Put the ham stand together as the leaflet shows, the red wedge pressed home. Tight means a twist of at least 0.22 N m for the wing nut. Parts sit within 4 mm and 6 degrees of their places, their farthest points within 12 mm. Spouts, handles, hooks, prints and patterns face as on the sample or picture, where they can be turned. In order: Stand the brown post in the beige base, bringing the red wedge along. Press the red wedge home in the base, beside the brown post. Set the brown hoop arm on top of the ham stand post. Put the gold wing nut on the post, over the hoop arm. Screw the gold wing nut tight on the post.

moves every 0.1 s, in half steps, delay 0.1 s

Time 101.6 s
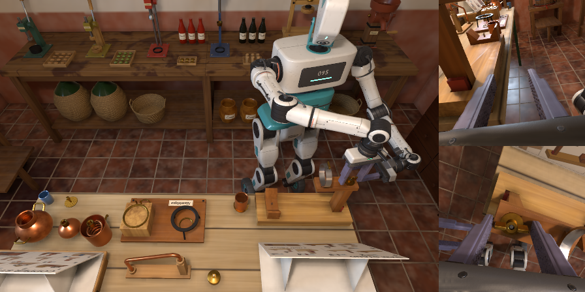C548 R626717397500600499402500481062e558655431 L646753430404527494494503600052e701729508

R500500500500464500500
R500500500500424500500
R500500500499404502500
R500500500499398502500
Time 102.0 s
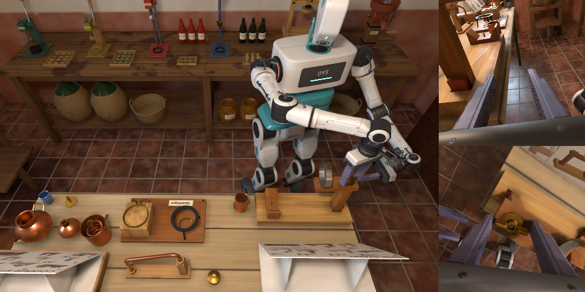C548 R626717397500600499412500453062e558655431 L646753430404527494494503600052e701729508

R502500501502398501500
R500500500502398501500
R500500500500398500500
R500500500500398500500
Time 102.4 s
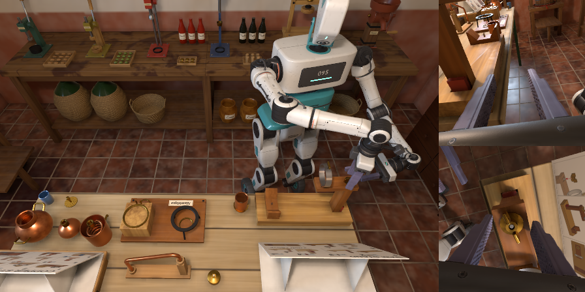C548 R626717397500600499470499405062e559656431 L646753430404527494494503600052e701729508

R500500500500398500500
R500500500500398500500
R500500500499398502500
R500500500499398502500
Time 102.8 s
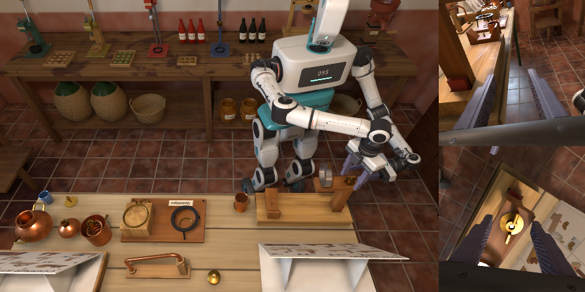C548 R626717397500600499546499411062e559657431 L646753430404527494494503600052e701729508

R500500500500398500500
R500500500500398500500
R500500500499398502500
R500500500499402502500
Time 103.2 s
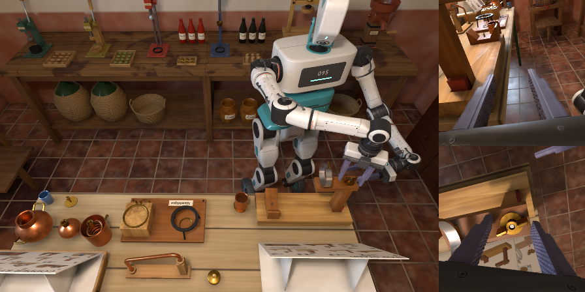C548 R626717397501600499596499470062e558657431 L646753430404527494494503600052e701729508

R500500500502434501500
R500500500502474501500
hold
hold
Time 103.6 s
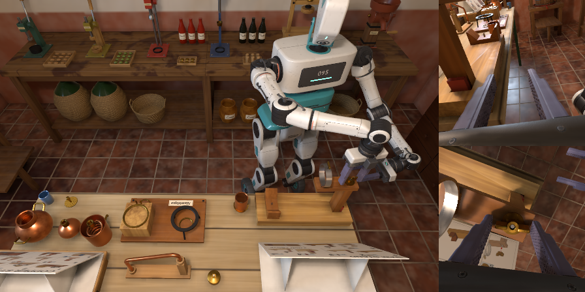C548 R626717397500600499598500520062e559658431 L646753430404527494494503600052e701729508

R500500500500500500460
R500500500500500500460
R500500500500502500460
hold
R500500500498500499460
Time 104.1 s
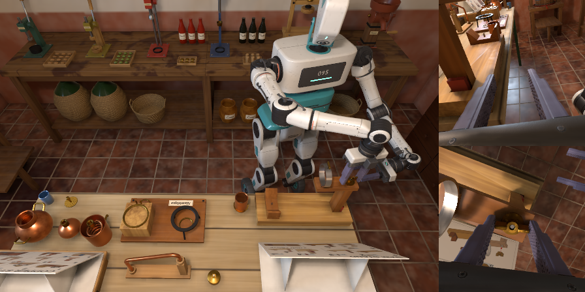C548 R626717397500600499598500519051e559658431 L646753430404527494494503600052e701729508

R500500500500500500490
R500500500500502500490
R500500500500534500490
R500500500500576500500
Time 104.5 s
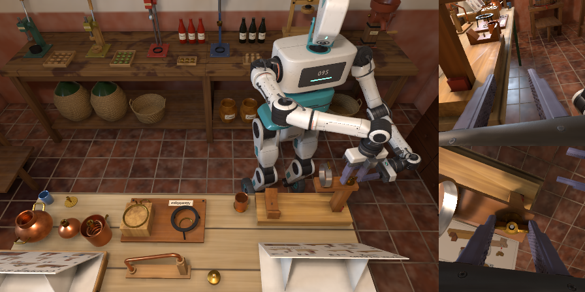C548 R626717397500600499599500515051e559658431 L646753430404527494494503600052e701729508

R500500500500598500500
R500500500498602499500
R500500500498602499500
R501500498498602499500e496488502
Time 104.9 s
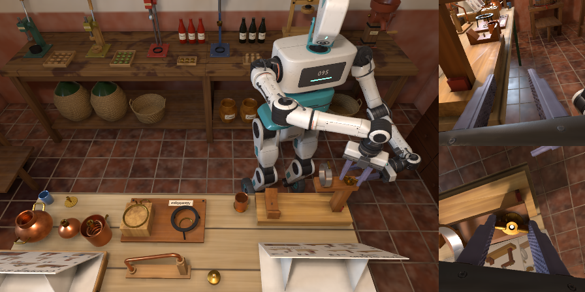C548 R626717397500600500584500445051e559657431 L646753430404527494494503600052e701729508

R500500497498602499500
R500500497498602499500
R500500497498602499500
R501500498497602500500
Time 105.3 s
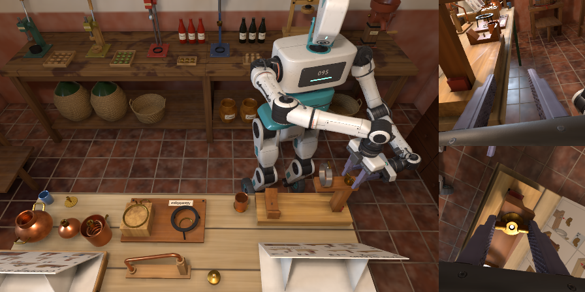C548 R626717397500600500520500402051e559656431 L646753430404527494494503600052e701728508

R500500500497580500500
R498500499497550500500
R500500497497536500500
R500500497497534500500
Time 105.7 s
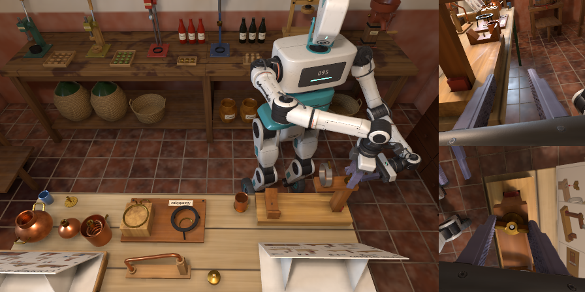C548 R626717398500600500468501405051e559655431 L646753430404527494494503600052e701728508

R500500497497534500500
R500500497497534500500
R500500497497534500500
R498500499496534502500
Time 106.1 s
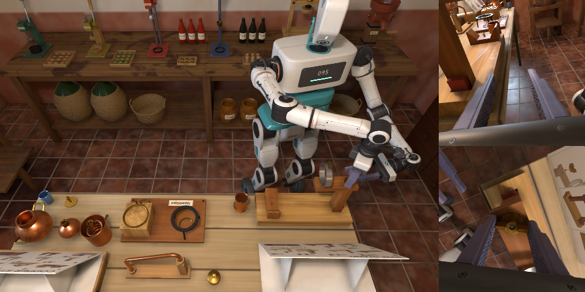C548 R626717397501600501444501417051e559655431 L646753430404527494494503600052e701728508

R498500499496534502500
R500500497499534502500
R500500497499534502500
R500500500496532502500
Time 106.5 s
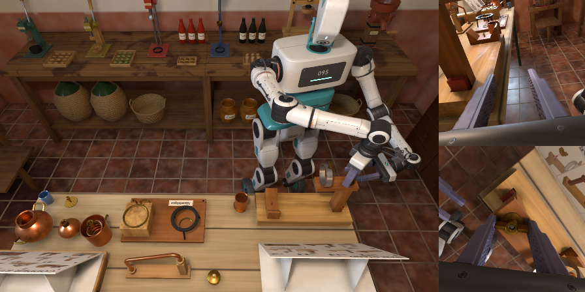C548 R626717397501600501424501435051e559655431 L646753430404527494494503600052e701728508

R498500499496532502500
R498500499499534502500
R498500499499534502500
R498500499499534502500
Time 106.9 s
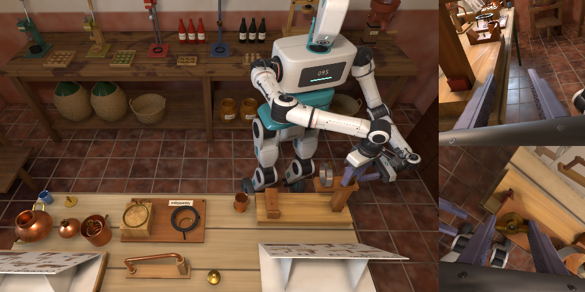C548 R626717397501600500410501456051e558655431 L646753430404527494494503600052e701728508

R498500499499534502500
R498500499499532502500
R498500499499522502500
hold
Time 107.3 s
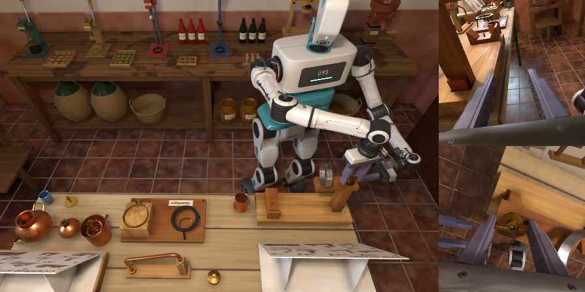C548 R626717397501600500402501479051e558655431 L646753430404527494494503600052e701728508

hold
R500500500497500503511
hold
hold
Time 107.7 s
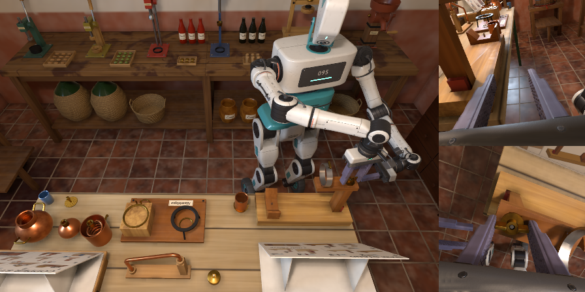C548 R626717397501600500402501481051e558654431 L646753430404527494494503600052e701728508

R498500499
R500500500500496500500
R500500500500464500500
R502500501499424502500
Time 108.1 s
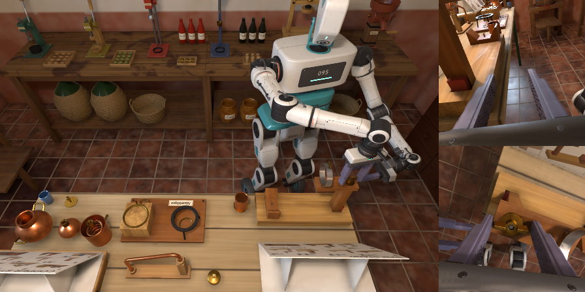C548 R626717397500600499403500476062e558654431 L646753430404527494494503600052e701728508

R502500501499404502500
R500500500500398500500
R498500499502398501500
R500500500500398500500
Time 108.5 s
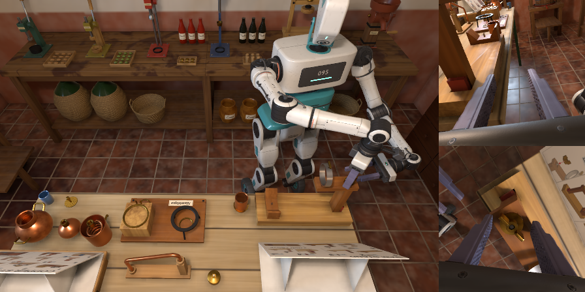C548 R626717397500600499444499417062e558655431 L646753430404527494494503600052e701728508

R502500501500398500500
R500500500499398502500
R500500500499398502500
R500500500500398500500
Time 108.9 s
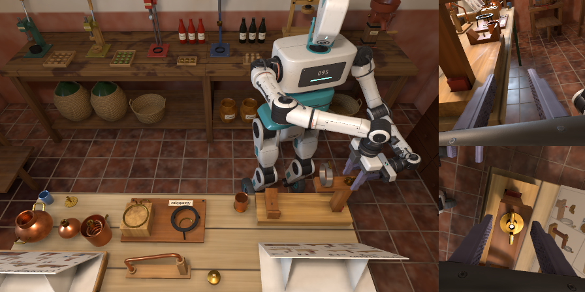C548 R626717397500600499519499402062e559656431 L646753430404527494494503600052e701728508

R500500500500398500500
R500500500500398500500
R500500500500398503500
R498500499500398503500
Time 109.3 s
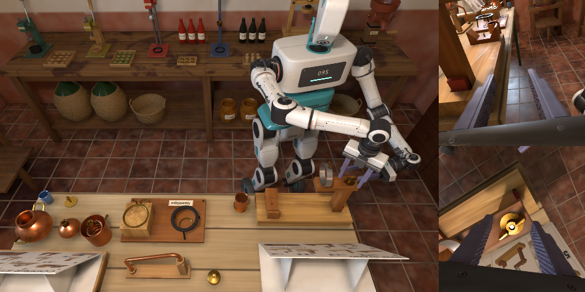C548 R626717397500600499583499444062e558657431 L646753430404527494494503600052e701728508

R500500500500398500500
R500500500500402500500
R500500500500434500500
R502500501500474500500
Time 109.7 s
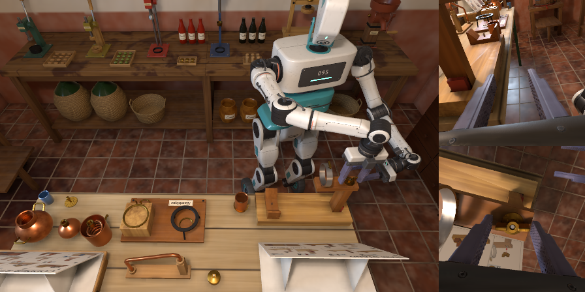C548 R626717397500600499599500514062e559658431 L646753430404527494494503600052e701728508

R500500500
hold
R500500500500502500460
R500500500500500500460
R500500500500500500460
hold
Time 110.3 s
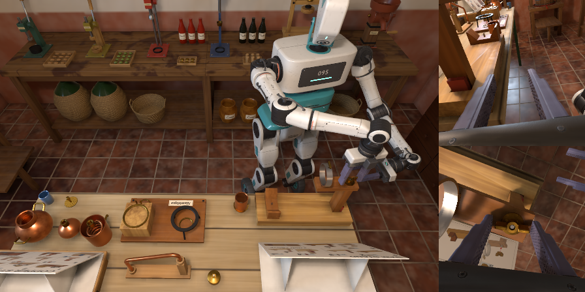C548 R626717397500600499598500520062e559658431 L646753430404527494494503600052e701728508

R500500500500500500490
R500500500500500500490
R500500500500504500490
R500500500500536500500
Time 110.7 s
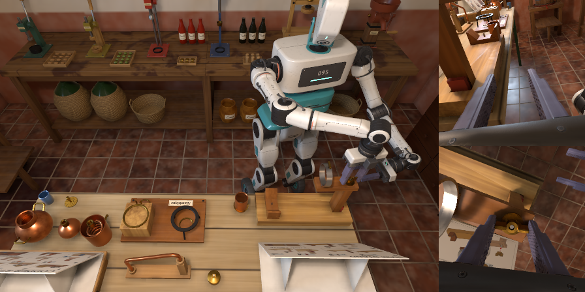C548 R626717397500600499598500519051e559658431 L646753430404527494494503600052e701728508

R500500500500576500500
R500500500500596500500
R500500500500602500500
R500500500500602500500
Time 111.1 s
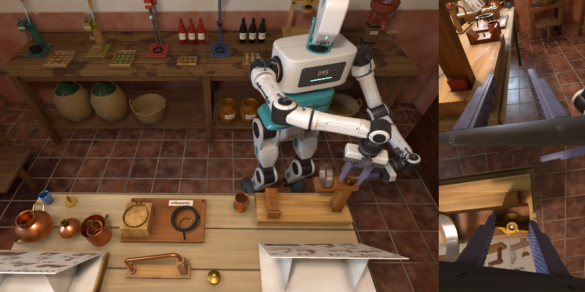C548 R626717397500600500593500462051e559658431 L646753430404527494494503600052e701728508

R500500500500602500500
R500500500500602500500
R500500500498602499500
R500500500497602500500
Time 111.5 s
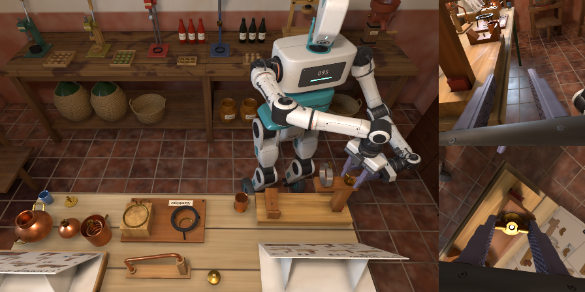C548 R626717397500600500539500408051e559657431 L646753430404527494494503600052e701728508

R500500497500602500500e499492502
R500500497500602500500
R500500500497602500500
R500500500497602500500
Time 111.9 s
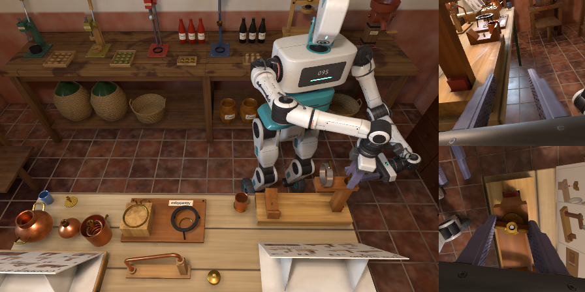C548 R626717397500600500462500407051e559656431 L646753430404527494494503600052e701728508

R498500499499602502500
R500500497499602502500
R498500499499600502500
R498500499499568502500
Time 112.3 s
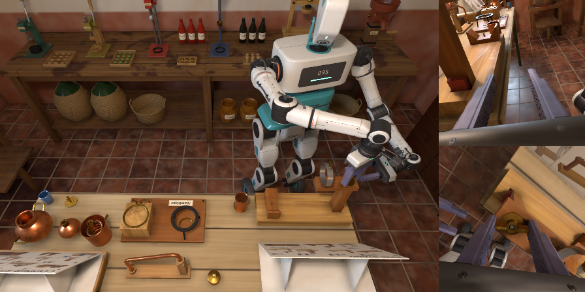C548 R626717397501600500408501461051e559655431 L646753430404527494494503600052e701728508

R498500499499526502500
hold
hold
R498500499499500502511
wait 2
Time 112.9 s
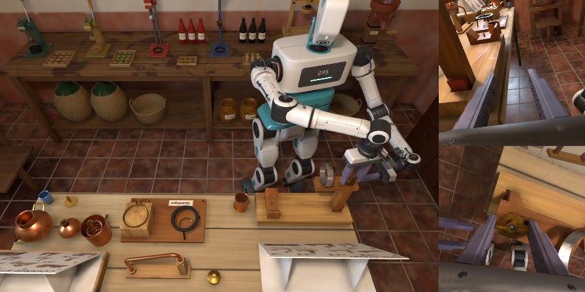C548 R626717397501600500402501481051e558655431 L646753430404527494494503600052e701728508

hold
hold
hold
R502500501499484502500
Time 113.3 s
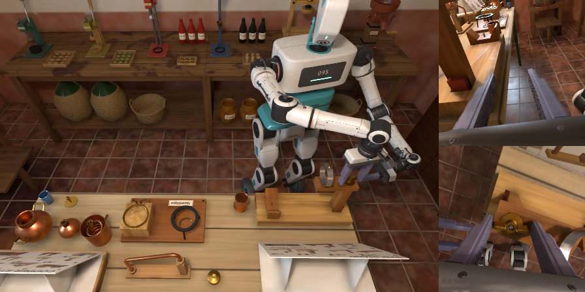C548 R626717397500600500402500481062e558655431 L646753430404527494494503600052e701728508

R500500500499444502500
R500500500500410500500
R500500500500400500500
R500500500500398500500
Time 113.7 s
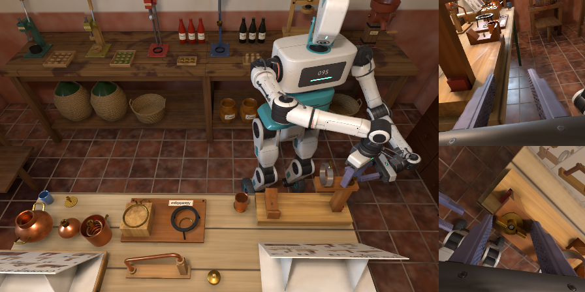C548 R626717397500600499422499437062e559655431 L646753430404527494494503600052e701728508

R500500500500398500500
R500500500500398500500
R500500500500398500500
R500500500499398502500
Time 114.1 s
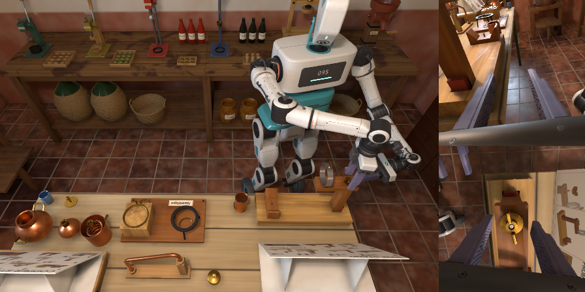C548 R626717397500600499490499401062e558656431 L646753430404527494494503600052e701728508

R500500500499398502500
R502500501502398501500
R500500500502398501500
R500500500500398500500
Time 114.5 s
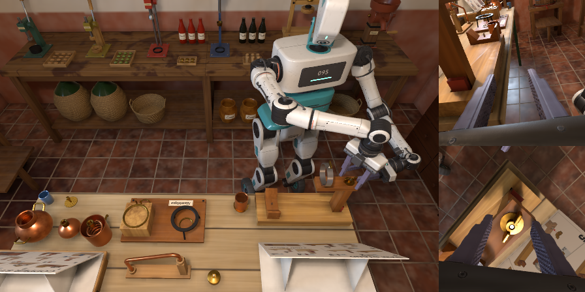C548 R626717397500600500563500422062e559657431 L646753430404527494494503600052e701728508

R500500500500398500500
R500500500499398502500
R500500500499398502500
R500500500500414500500
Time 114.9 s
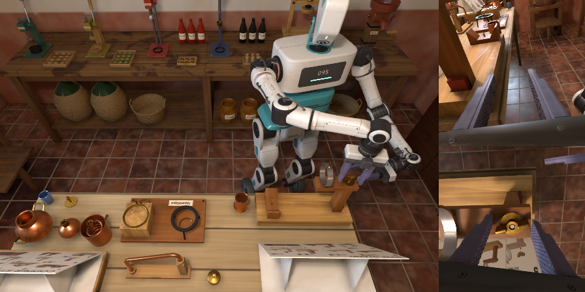C548 R626717397500600499599500490062e559658431 L646753430404527494494503600052e701728508

R500500500500456500500
R500500500500488500500
hold
hold
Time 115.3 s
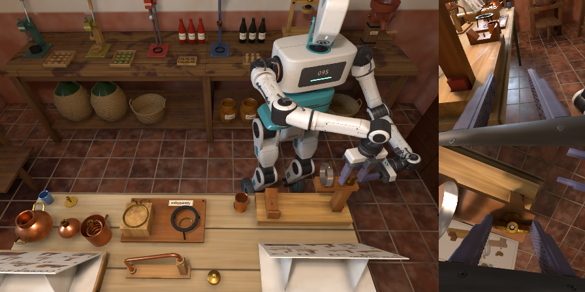C548 R626717397500600499598500520062e559658431 L646753430404527494494503600052e701728508

R500500500500502500460
R500500500500500500460
R500500500500500500460
hold
R500500500500500500460
R500500500500500500490
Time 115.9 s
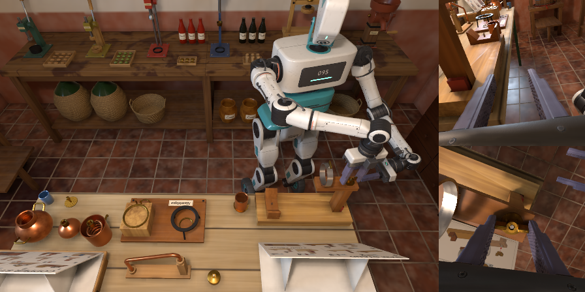C548 R626717397500600499598500519051e559658431 L646753430404527494494503600052e701728508

R500500500500516500490
R500500500500552500490
R500500500500582500500
R500500500500592500500
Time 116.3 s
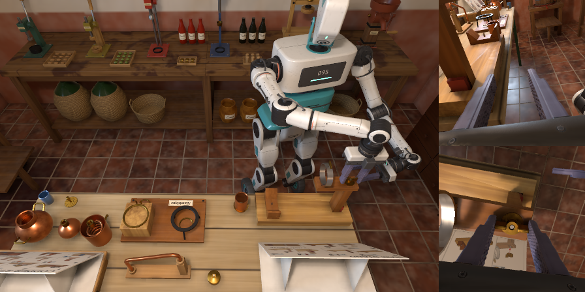C548 R626717397500600499600500493051e559658431 L646753430404527494494503600052e701728508

R500500500500594500500
R500500500500594500500
R500500500498594499500
R500500500498594499500e497490500
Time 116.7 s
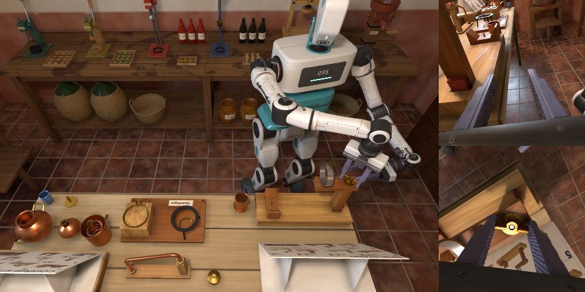C548 R626717397500600500570500429051e559658431 L646753430404527494494503600052e701728508

R500500497498594499500
R500500497498594499500
R500500497498594499500
R498500499497594500500
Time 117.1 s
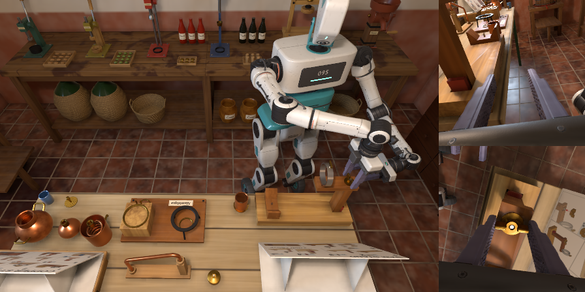C548 R626717397500600500505500400051e559656431 L646753430404527494494503600052e701729508

R498500499497584500500
R500500497497560500500
R500500497497540500500
R500500497497532500500
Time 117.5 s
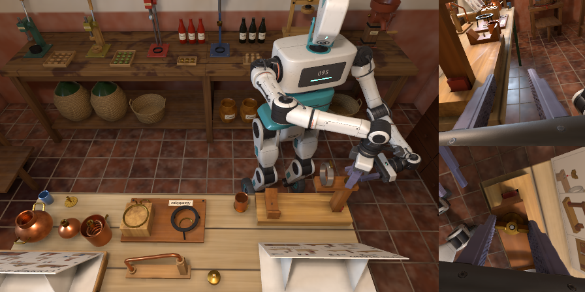C548 R626717397501600500452501412051e559656431 L646753430404527494494503600052e701729508

R498500499497532500500
R498500499497532500500
R500500497499540502500
R500500497499566502500
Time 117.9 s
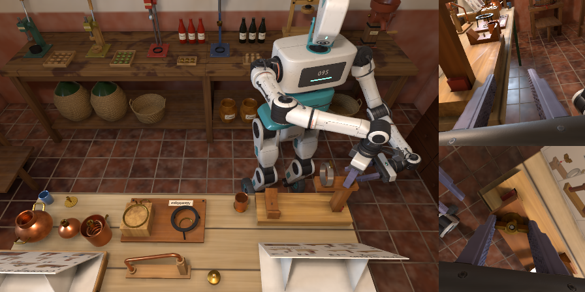C548 R626717397501600500432501427051e558656431 L646753430404527494494503600052e701729508

R500500500497574503500
R500500500497550503500
R498500499497528503500
R498500499499520502500
